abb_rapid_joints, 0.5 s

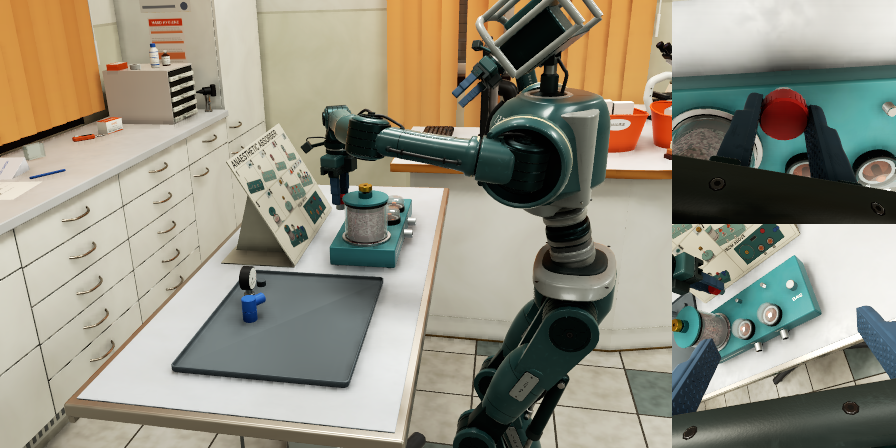R joints 19 68 50 140 -71 107 57, 287 -315 333, 67 32 -68, 4 -92 -39, 110. L joints 98 7 -99 67 -79 87 52, 526 3 123, -1 1 -100, -12 -99 -1, 35. Torso joints 425. Base. Camera -91 1487 659, 37 -86 -35, -93 -38 -4
T_ROB_R: MoveAbsJ [18.9,67.9,49.9,140.0,-70.9,107.4,57.5], vmax, fine, tool0;
T_ROB_R: g_MoveTo 110.0;
T_ROB_L: MoveAbsJ [98.4,7.3,-98.9,67.5,-79.0,86.6,52.5], vmax, fine, tool0;
T_ROB_L: g_MoveTo 34.6;
Set_torso [425.5];
Set_base [0.0,0.0,0.0];

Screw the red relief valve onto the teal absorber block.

T_ROB_R: MoveAbsJ [18.9,68.0,49.9,140.0,-70.9,107.3,57.5], vmax, fine, tool0;
T_ROB_L: MoveAbsJ [97.4,-8.5,-99.0,55.9,-77.7,86.4,76.3], vmax, fine, tool0;
T_ROB_L: g_MoveTo 0.0;
